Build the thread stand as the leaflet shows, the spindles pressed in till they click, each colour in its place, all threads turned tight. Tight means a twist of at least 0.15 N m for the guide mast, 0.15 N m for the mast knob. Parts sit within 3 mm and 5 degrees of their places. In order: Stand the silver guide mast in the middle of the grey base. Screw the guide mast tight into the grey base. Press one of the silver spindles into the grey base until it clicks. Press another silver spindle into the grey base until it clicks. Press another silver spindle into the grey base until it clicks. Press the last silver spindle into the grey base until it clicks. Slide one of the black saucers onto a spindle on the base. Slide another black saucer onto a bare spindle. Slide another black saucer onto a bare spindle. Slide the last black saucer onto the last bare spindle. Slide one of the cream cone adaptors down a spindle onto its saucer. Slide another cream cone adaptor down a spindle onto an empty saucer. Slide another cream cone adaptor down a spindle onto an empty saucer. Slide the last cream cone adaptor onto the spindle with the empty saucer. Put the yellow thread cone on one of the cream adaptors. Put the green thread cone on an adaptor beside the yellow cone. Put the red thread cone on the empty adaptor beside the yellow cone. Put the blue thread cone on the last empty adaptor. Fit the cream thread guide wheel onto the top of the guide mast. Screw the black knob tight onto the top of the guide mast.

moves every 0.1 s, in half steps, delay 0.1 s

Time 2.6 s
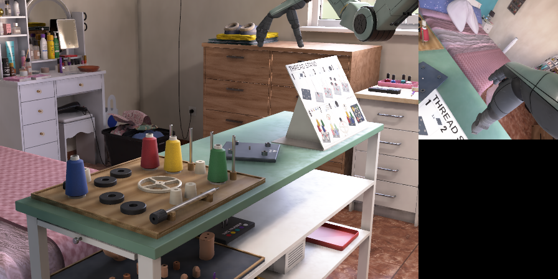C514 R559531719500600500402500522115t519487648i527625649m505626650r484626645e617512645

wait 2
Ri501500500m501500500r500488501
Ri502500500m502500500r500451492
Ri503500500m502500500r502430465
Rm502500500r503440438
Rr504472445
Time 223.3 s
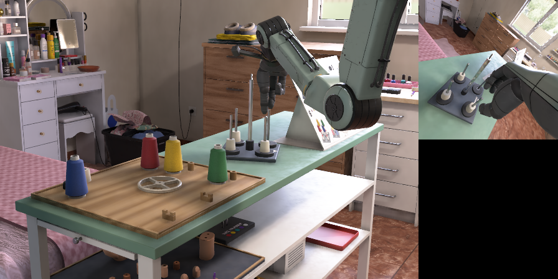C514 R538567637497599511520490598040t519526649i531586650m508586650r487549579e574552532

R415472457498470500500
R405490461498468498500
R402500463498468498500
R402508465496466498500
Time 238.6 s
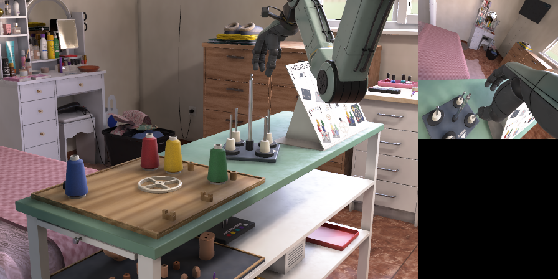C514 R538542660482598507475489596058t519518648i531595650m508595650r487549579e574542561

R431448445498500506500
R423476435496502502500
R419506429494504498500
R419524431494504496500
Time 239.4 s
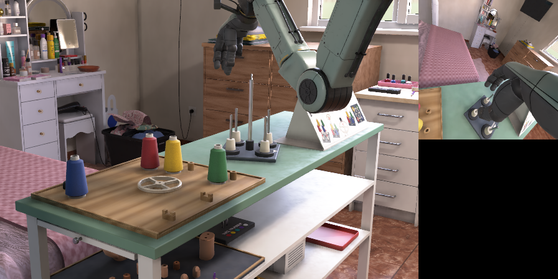C514 R505545630487599503480494598058t519518648i531595650m508595650r487549579e561546546

R431556435496504492500
R435556435498504492500
R437558437498504492500
R441558443498504492500
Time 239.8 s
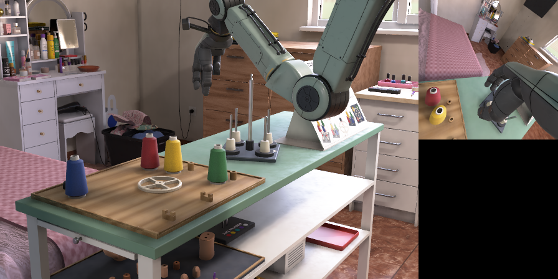C514 R490558616494600502483497599058t519518648i531595650m508595650r487549579e558548538

R449558449498504492500
R455554457498504494500
R464550464498502496500
R474544472
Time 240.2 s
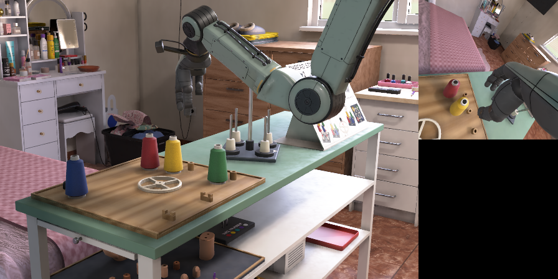C514 R480570606499600501486499599058t519518648i531595650m508595650r487549579e555548533

R482540484
R490532492500500500500
hold
R498502500
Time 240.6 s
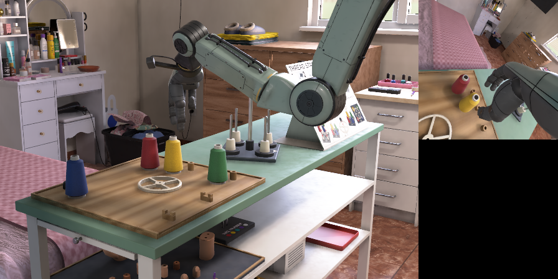C514 R478577603500600501486499599058t519518648i531595650m508595650r487549579e556548532

hold
hold
R490518500
R480536500
R480546498
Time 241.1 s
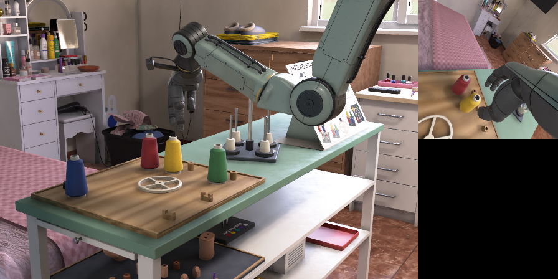C514 R476579603500600501486499599058t519518648i531595650m508595650r487549579e555548532

R486548498500500500500
R494544498
R500538500
R502530500
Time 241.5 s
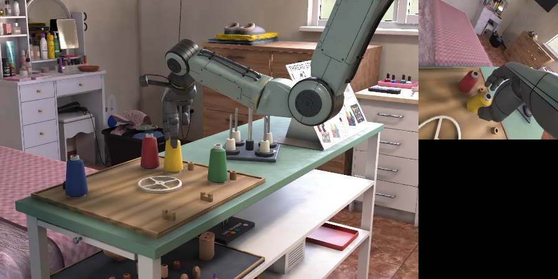C514 R473589603500600500486500599058t519518648i531595650m508595650r487549579e555548531

R500522500
hold
R500502500
hold
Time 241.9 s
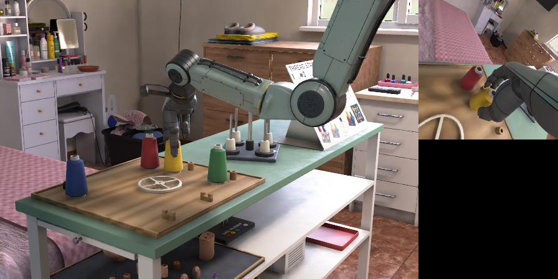C514 R473593603500600501486499599058t519518648i531595650m508595650r487549579e556548531

hold
R500504498t500503500i499498500m500499500
Rt500506500i499495500m500495500
R500504500i500495500
R500502500t500504500i500495500m500495500
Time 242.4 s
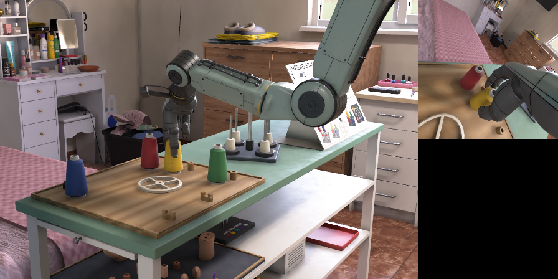C514 R473594603500600501486499599051t519521648i530592650m508592650r487549579e556549531

Rt500503500i500495500m500495500
Rt500503500i500495500m500495500
Rt500503500i500495500m500495500
Rt500503500i500495500m500495500
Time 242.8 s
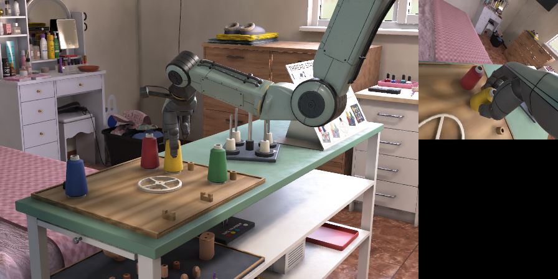C514 R473594603500600501486499599042t519525648i531586650m508586650r487549579e556549531

Rt500504500i500495500m500495500
Rt500499500i500499500m500495500
Rt500504499i500498499m500499499
Rt501509499i499496499m500498499r500500497
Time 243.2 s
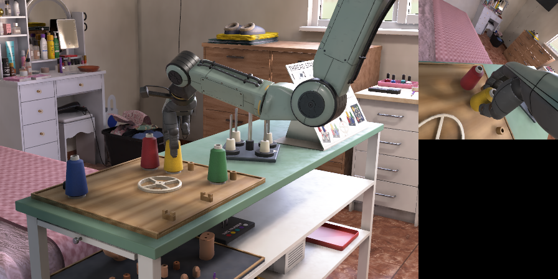C514 R473594603500600501486499599038t519525649i531582650m508582650r487549579e556549531

Rt501512498i499495499m500498499
Rt501509499i500496499r500500496
Rt501509499i500494499m500496499r500500497
Rm500495499r500500497
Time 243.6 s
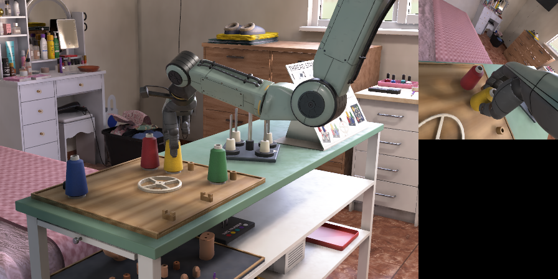C514 R473594603500600501486499599036t520527649i531582650m508582650r487549575e556549531

R500496500t501510498r500500497
R500478500r500501497
R500458502r500501497
R510444514500498500500r500501497
